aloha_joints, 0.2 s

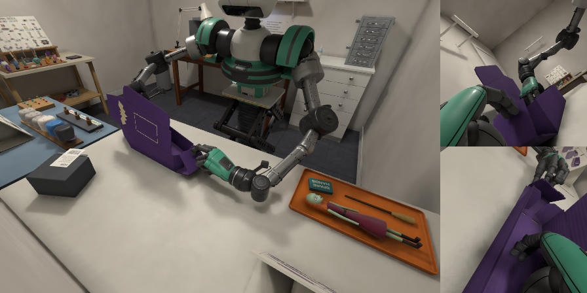R joints 68 49 -68 94 95 -60 -47, 517 -126 796, 1 0 -100, 18 98 1, 79, tips 15 -1 124, 24 93 125, 7 92 125, -10 40 66, -22 39 59. L joints 51 38 -47 62 149 -77 -102, 538 120 833, 2 -82 -57, -2 57 -82, 59, tips 15 -10 124, 24 -83 125, 6 -85 126, -10 -40 66, -21 -39 60. Torso joints 197. Base. Camera 917 463 1272, -66 -47 -59, -60 80 3
[0.885, 0.671, -0.820, 1.081, 2.603, -1.338, -1.773, 0.61, 0.015, -0.010, 0.124, 0.024, -0.083, 0.125, 0.006, -0.085, 0.126, -0.010, -0.040, 0.066, -0.021, -0.039, 0.060, 1.195, 0.861, -1.183, 1.637, 1.666, -1.051, -0.814, 0.82, 0.015, -0.001, 0.124, 0.024, 0.093, 0.125, 0.007, 0.092, 0.125, -0.010, 0.040, 0.066, -0.022, 0.039, 0.059, 0.197, 0.000, 0.000, 0.000]

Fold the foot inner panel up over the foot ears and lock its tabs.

[0.861, 0.650, -0.753, 1.142, 2.531, -1.303, -1.699, 0.47, 0.016, -0.027, 0.123, 0.023, -0.076, 0.125, 0.006, -0.077, 0.125, -0.010, -0.040, 0.064, -0.021, -0.039, 0.058, 1.197, 0.834, -1.208, 1.604, 1.644, -1.069, -0.808, 0.88, 0.014, 0.000, 0.125, 0.024, 0.094, 0.125, 0.006, 0.107, 0.127, -0.010, 0.040, 0.067, -0.021, 0.039, 0.060, 0.196, 0.000, 0.000, 0.000]
